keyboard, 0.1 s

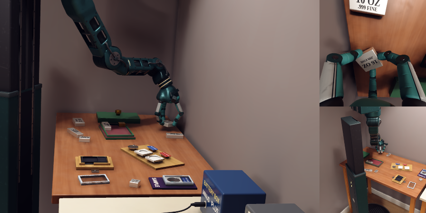R 63 496 1971, 0 100 0, -96 0 26, 47, tips 0 -37 152, 18 10 149, -33 19 152. Base. Camera 1393, 2 21 98, 100 -7 0

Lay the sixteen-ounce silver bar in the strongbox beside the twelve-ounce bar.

> a11 r10 s7 e2 x15
